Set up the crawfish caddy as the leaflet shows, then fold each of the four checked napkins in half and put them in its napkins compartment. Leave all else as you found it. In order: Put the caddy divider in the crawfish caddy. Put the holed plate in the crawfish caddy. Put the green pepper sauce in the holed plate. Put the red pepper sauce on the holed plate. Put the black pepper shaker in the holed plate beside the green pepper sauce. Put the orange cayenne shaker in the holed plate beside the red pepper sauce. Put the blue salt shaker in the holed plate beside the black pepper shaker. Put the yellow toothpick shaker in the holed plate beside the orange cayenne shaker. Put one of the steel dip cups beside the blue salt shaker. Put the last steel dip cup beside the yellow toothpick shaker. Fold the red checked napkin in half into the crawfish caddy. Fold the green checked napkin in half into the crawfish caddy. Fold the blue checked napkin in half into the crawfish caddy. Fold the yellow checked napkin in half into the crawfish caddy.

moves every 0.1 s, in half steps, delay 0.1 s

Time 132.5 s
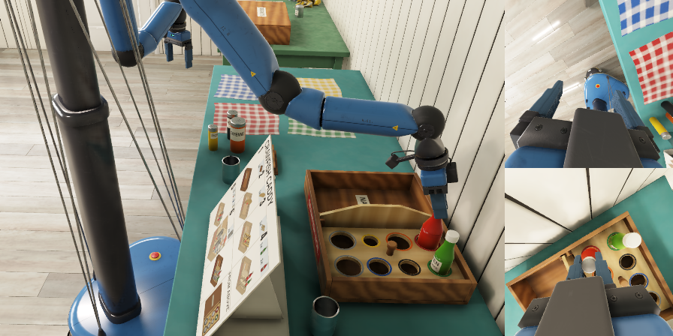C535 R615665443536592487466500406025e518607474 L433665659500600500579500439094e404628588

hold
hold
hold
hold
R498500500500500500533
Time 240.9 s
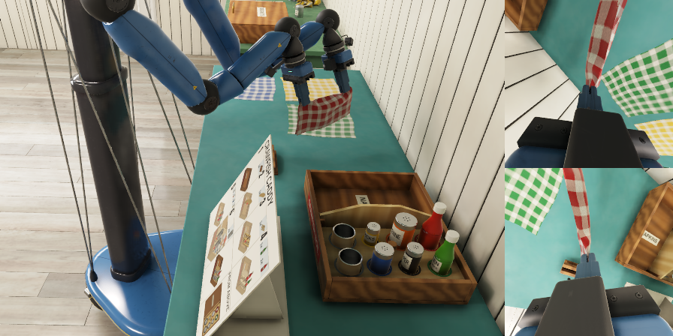C535 R546655558531595492556475421002e469634521 L583655584535592480446537576002e494643594

B500500498
B500500498
B500501497
B501501496
B501501494
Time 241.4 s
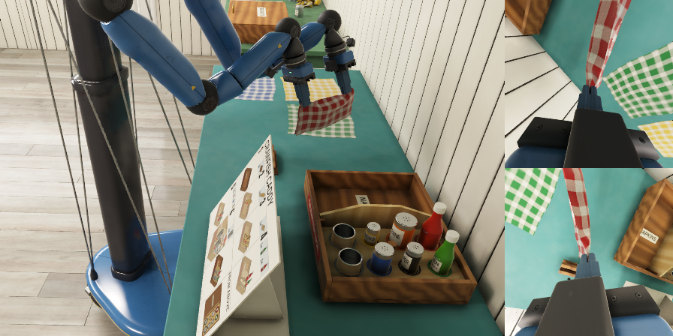C535 R546655556531595491555475420002e469634520 L583655582535592480447537576002e495643593

B501501492
B500502491
B500502490
B501502489
B501502487
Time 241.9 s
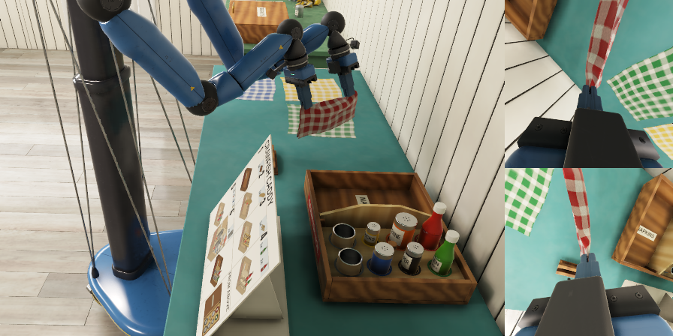C535 R547655553531595490552475419002e469634520 L585655577534592479450537578002e497643591

B501502486
R500500498 B501502486
B501502485
B501503484
B501503484
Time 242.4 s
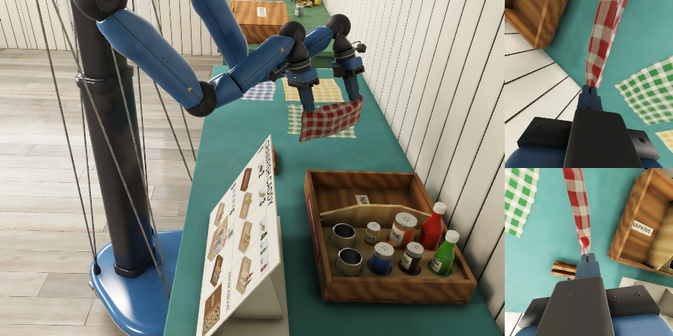C535 R548655546530595488548475416002e468634518 L588655569533592477454537581002e500643588

B501503483
B501503483
B501503483
B501503483
B502503483
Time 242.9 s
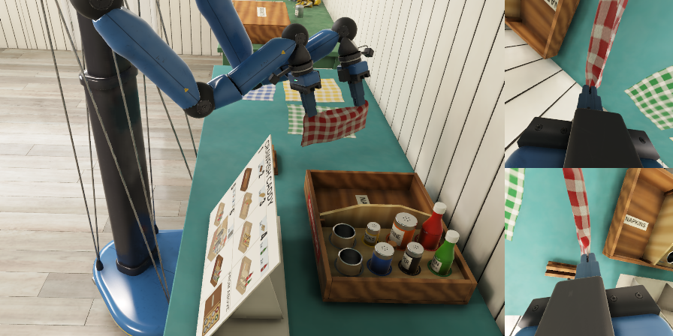C535 R549655539529595486542475413002e467634516 L590655559531592475460537584002e504643584

B502503483
B501502484
B501502484
B501503485
B501503486
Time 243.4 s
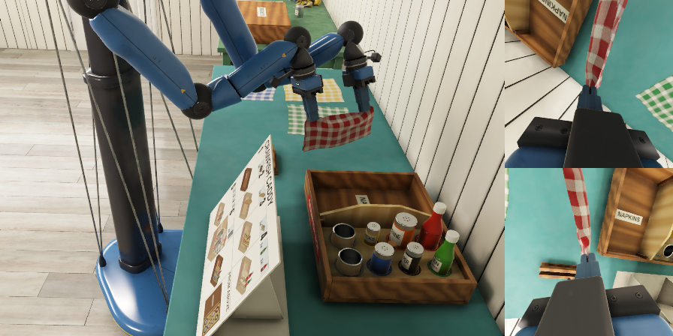C535 R550655532528595485536475410002e466634514 L592655549529592473465537586002e507643580

B501502487
B501502487
B500502488
B500502490
B501501491
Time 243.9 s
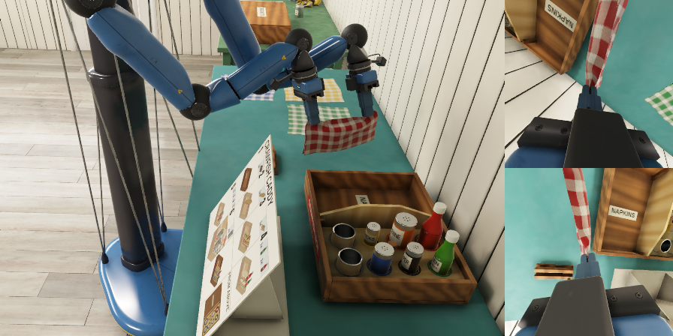C535 R549655527527595483532475409002e465634513 L592655542528592471469537588002e510643576

B501501492
B500501494
B500501495
hold
B500500498
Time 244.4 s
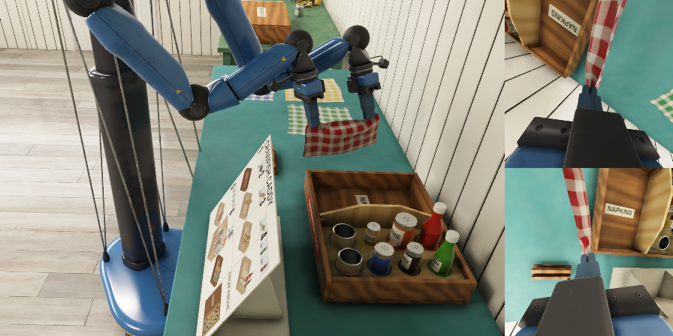C535 R549655524527595483529475408002e465634512 L592655538527592471472537588002e511643574

hold
hold
hold
hold
hold
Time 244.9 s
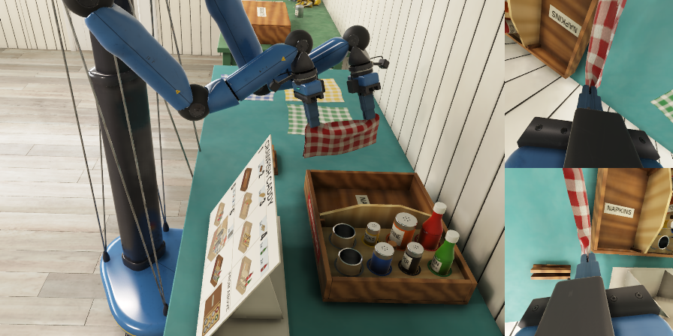C535 R549655524527595482529475408002e465634512 L592655538527592471472537589002e511643574

hold
hold
hold
hold
hold
hold
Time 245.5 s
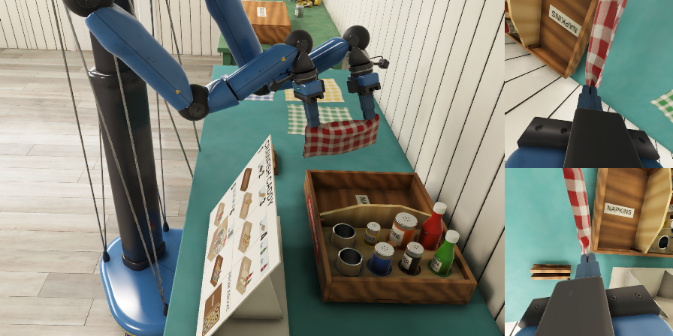C535 R549655524527595482529475408002e465634512 L592655538527592471472537589002e511643574

hold
hold
hold
hold
hold
hold
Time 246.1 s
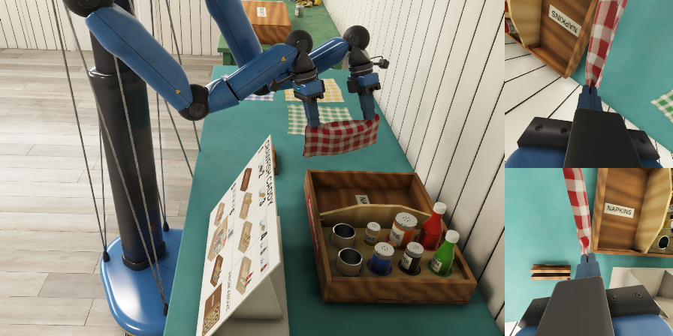C535 R549655524527595482529475408002e465634512 L592655538527592471472537589002e511643574

hold
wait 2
R501500493499502498500 L502500490500502500500
R506498484499504498500 L508500479498504501500
R509498476498506501500 L511500466497506499500
R511500471498508501500 L514500458499508498500
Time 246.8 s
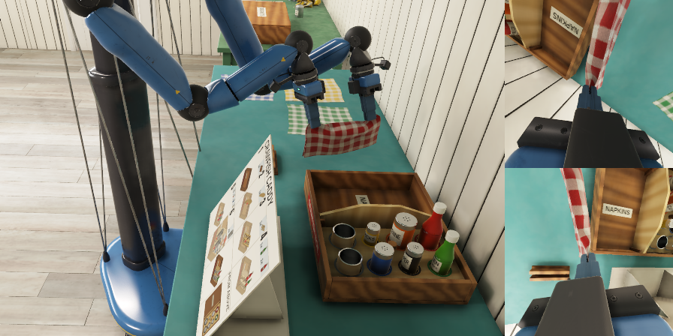C535 R550655522528594482528474407002e465634512 L593655536526592470473537589002e512642573

R513500470498510501500 L517500455499510498500
R513498470498510501500 L517498455498510501500
R512500468498508501500 L515498456498508501500
R512500468498508501500 L515498456499508498500
R514498467498510501500 L515500456499510498500
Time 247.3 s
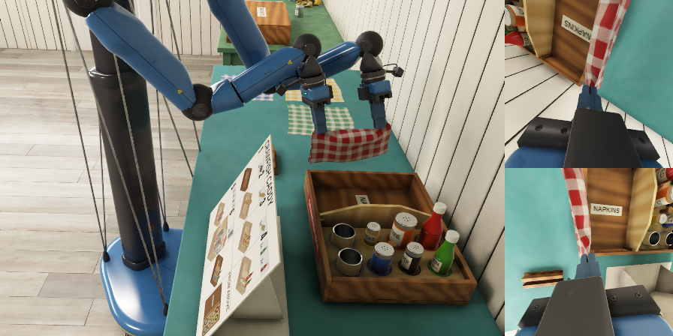C535 R553655514525594478520473406002e468632509 L597655523523591466480538590002e517638568

R514498469498510501500 L515500456497510499500
R513500470498508501500 L514498454498508501500
R513500470498508501500 L515500456500508500500
R514498469498510501500 L515498456499508498500
R514500467498510501500 L514498454497508499500
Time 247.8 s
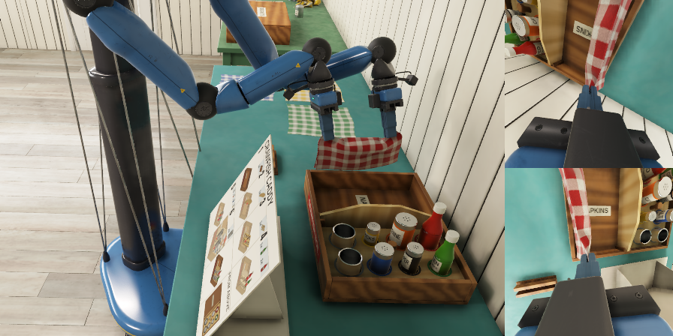C535 R557655505522594474512471405002e471629506 L602655511520591464489539591002e523633562

R511502466498508501500 L512502455498508501500
R511502466498508501500 L510502456497508499500
R510504465496508502500 L510504456497506499500
R507506464496506502500 L510506454497506499500
R507508462498506501500 L507506453497506499500
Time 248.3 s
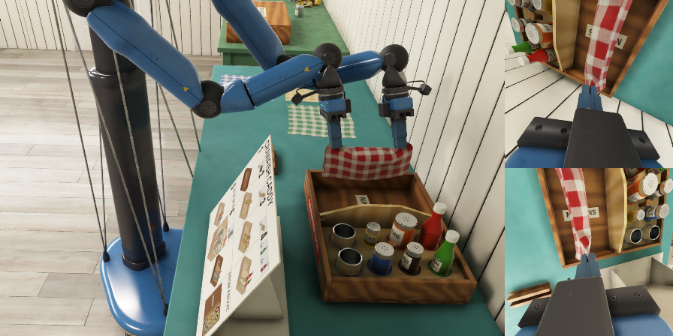C535 R561656495518594471504469405002e475627503 L605656498517590461495541591002e527627556

R507510462499506503500 L506510455497504499500
R504512461497504503500 L504512456496502500500
R503512459497504503500 L501512455496502500500
R501514460497504503500 L501514455495502498500
R499516459497502503500 L500516456
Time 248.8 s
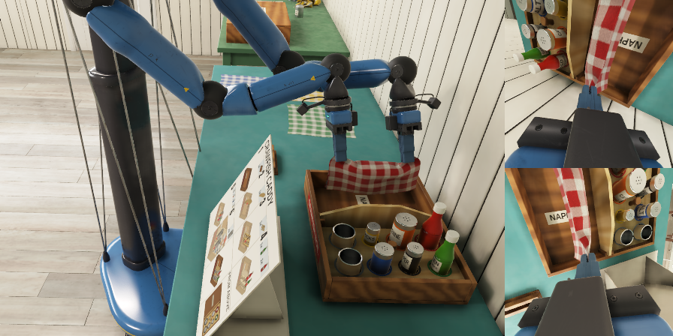C535 R562659484514594468501468405002e477625499 L607659485516589458499543590002e530622550

R499518459497502503500 L500516456497500497500
R498518457497502503500 L500516456495500498500
R499518459497502503500 L500518456
R500520461497502503500 L500520461496500500500
R499528470496502502500 L500526471
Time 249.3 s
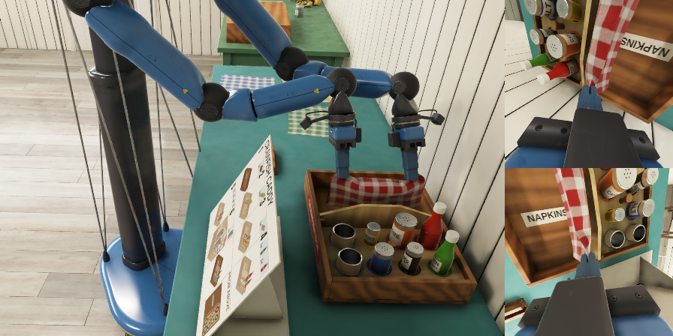C535 R562664472510593465500465406002e478624494 L607664472516587454500547588002e531617545

R500534485 L500536485
R500536504497500499500 L499536503
R499536522496498495500 L499534522502502499500
R498530534498496492500 L499532536504502500500
R499526540500496491500 L499526540507500501500
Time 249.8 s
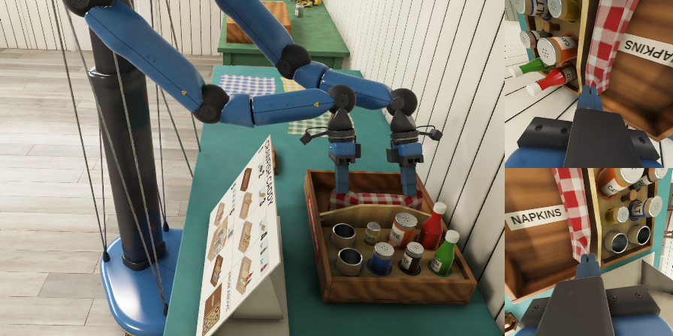C535 R562674470511592463499462407002e476626494 L607674470516587453501547588002e532615543

R499524540501498493500 L499524540507500501500
R500526539503498492500 L500526539507500501500
R500528539506498493500 L500528538507500501500
R498528538506498495500 L500528538506500499500
R500528538507498497500 L500528538506500499500
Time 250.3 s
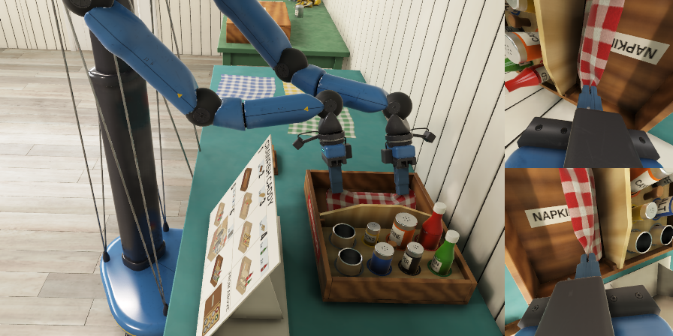C535 R562681481518592465499465407002e472630498 L607681481515590459500542591002e531620548

R500530538508498498500 L500530538506500499500
R500532538508498498500 L501532535506500499500
R499534536508500498500 L501534535506500499500
R499536531508500498500 L498536534508500498500
R500534529507500497500 L499536531508500498500
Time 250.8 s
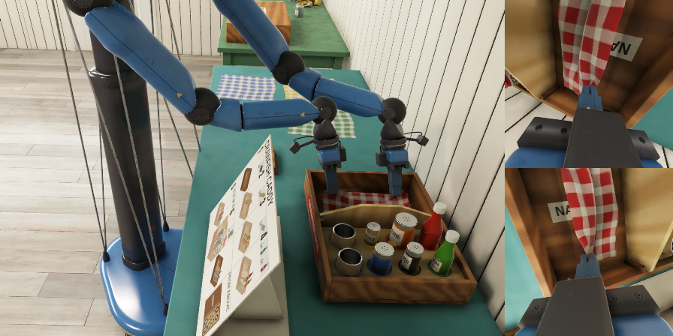C535 R562690492521594472499471404002e471631501 L607690491516592464501536593002e529623552

R500528524505500497500 L500528524508500498500
R499520518504498498500 L499518516
R500510509 L499510507
L501504502502500499500
L500500500
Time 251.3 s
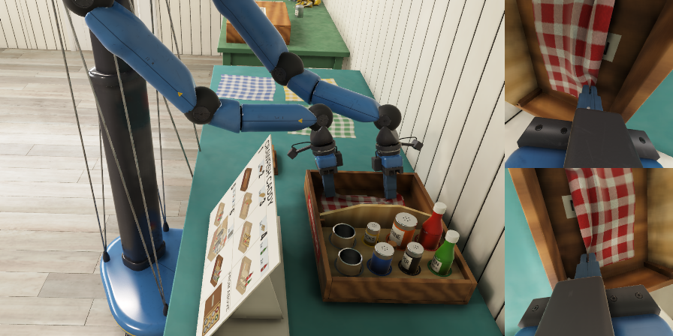C535 R562697497523594476500475403003e470631502 L607697497516594469501531595002e529624553

hold
hold
R499500498500500500515 L500500500500500500516
hold
hold
hold
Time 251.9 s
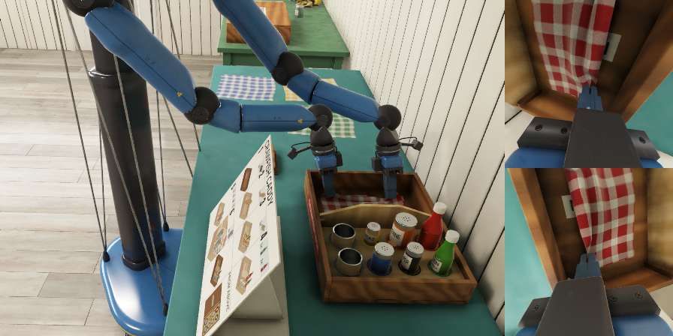C535 R562697497523594476500475403003e470631502 L607697497517594470501531595002e529624553

hold
hold
hold
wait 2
R499486507501502502500 L500486504
R498470514 L501470511
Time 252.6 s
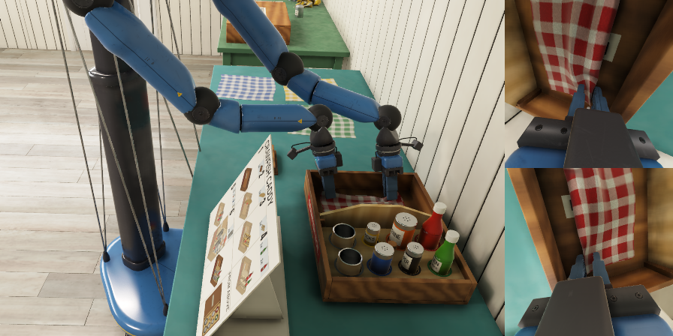C535 R562697497522594476499475403018e470631502 L607697497517594470501531595018e529624553

R498456521 L500456520
R496448524 L501446526
R492444526502498499500 L497444532500496500500
R488450527503494501500 L493450538501494502500
R485460529503490503500 L485460544501490502500
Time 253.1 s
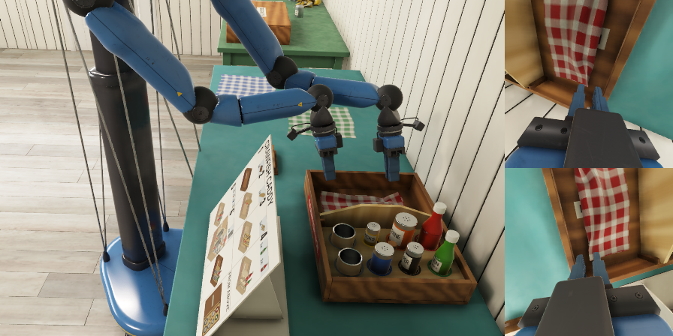C535 R561684503522595477500477403018e469632504 L607683504518594470499531595018e526629558

R480466529504488505500 L481468550503486501500
R478470530504486505500 L477474555503486503500
R478472530506484504500 L476472553504486505500
R480474529506484504500 L476474553504484505500
R482472528504486505500 L476474553503484503500
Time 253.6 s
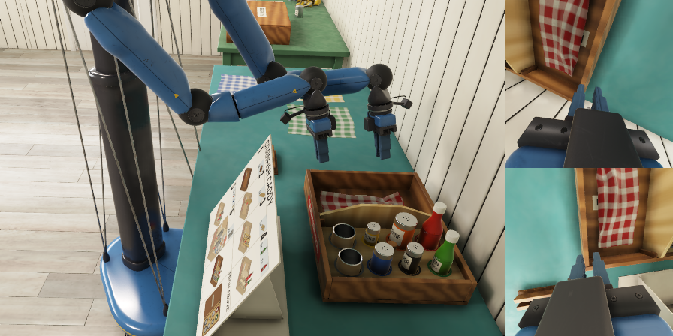C535 R556675512522596485514481403018e466634506 L601674518519595475486528595018e519636564

R480472529505486506500 L475474556503486503500
R480474529504486505500 L476474553503486503500
R484480523503488503500 L480480542503488503500
R490486516502492504500 L486486531503490503500
R494492507502496504500 L491494515
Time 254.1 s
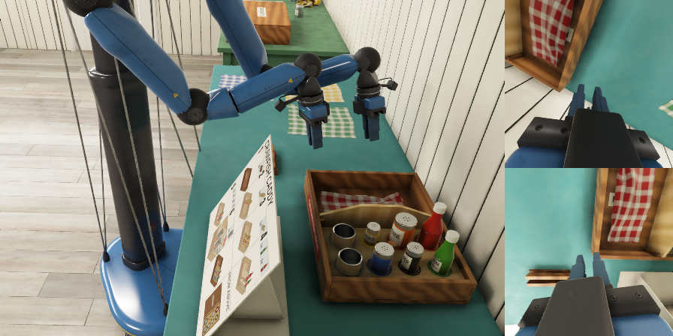C535 R551668519520598491527486405018e465634507 L595668532520596480473525593018e513640570

L499498503
R502500499500500500500
hold
hold
hold
B499502504
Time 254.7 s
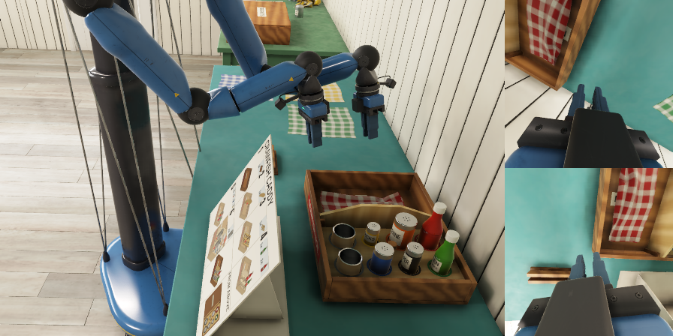C535 R551667519519598491528486405018e465634508 L594667533520596481472524593018e513641570

B494508515
B488517530
B483525543
B479530553
B477532558
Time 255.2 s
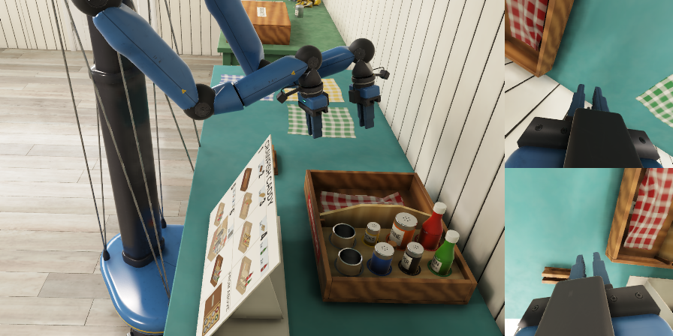C535 R553668537519598494536487408018e469634519 L595667554522596483464524590018e511641586

B477532557
B479529552
B483523543
B488516531
B495508516
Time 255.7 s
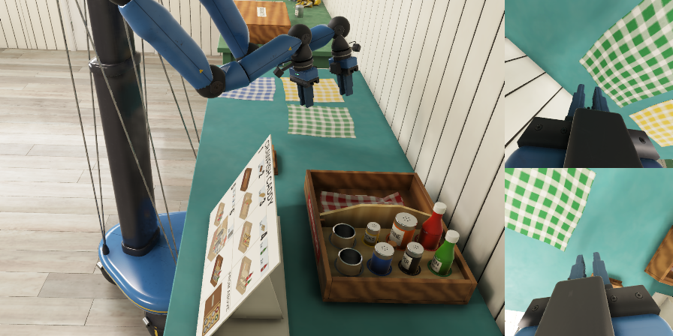C535 R551667586520598497554486417018e473634549 L589667611525596487447525581018e500641623

B499506510
B499513520
B497524536
B496534550
B494540559
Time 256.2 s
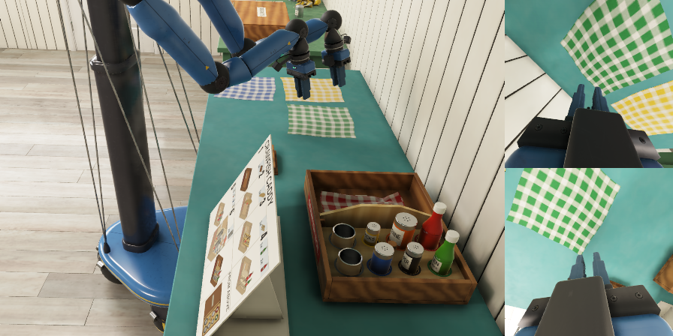C535 R550667602520598500561487422018e475634561 L586667631526596491440523576018e496641637

B494542562
B494539558
B495532550
B497522536
B499511519
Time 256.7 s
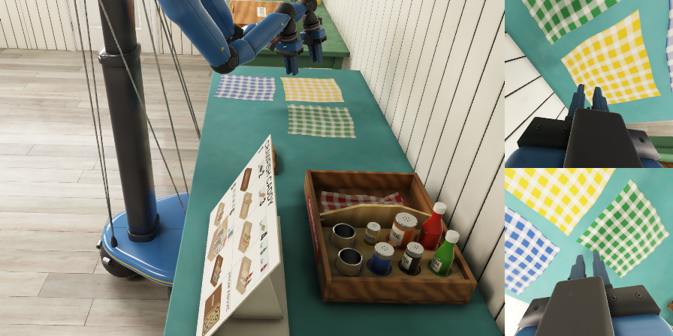C535 R543668655520598503577486438018e480634596 L572668691527596495424525560018e484641674

L502498492
hold
hold
hold
hold
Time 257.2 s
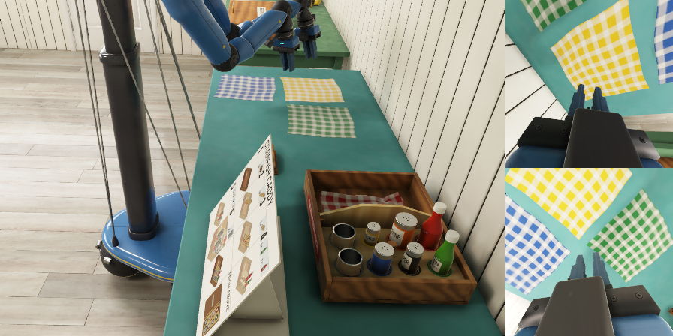C535 R542667660520598504579487440018e480634600 L569667697527596497422524558018e481641679

hold
hold
hold
R501500496500500500528 L501500496500500500528
R505504485500496500500 L500504488502496502500
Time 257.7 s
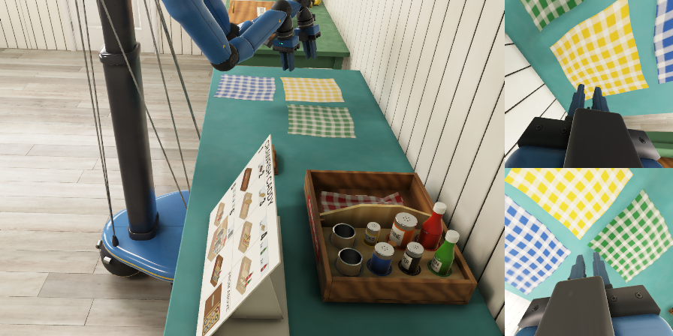C535 R541667661520598504579486440018e480634600 L569667697527596496422524558018e481641679

R512510472500490502500 L502508480501492504500
R520514455499486504500 L505514466501488506500
R526518442499484506500 L505518456500486508500
R529520437499484506500 L506518450500484508500
R529520437499484506500 L506520450500484508500
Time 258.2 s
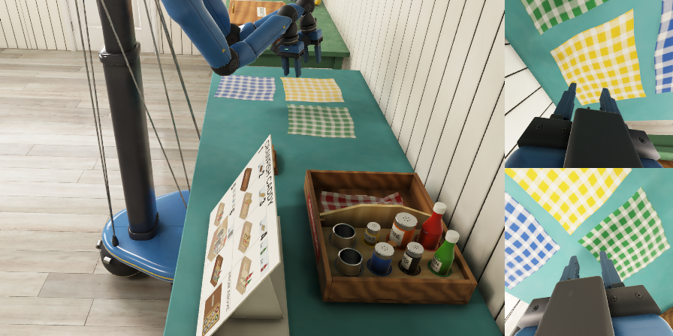C535 R546670651517598506585488448046e481636595 L569671690523597499417520551046e482641676

R529520437497484505500 L504520450500484508500
R529520437497484505500 L504520450500484508500
R529520439497484505500 L504520450498482508500
R531520439497482505500 L504518450498482508500
R531520439497482505500 L505520448498484508500
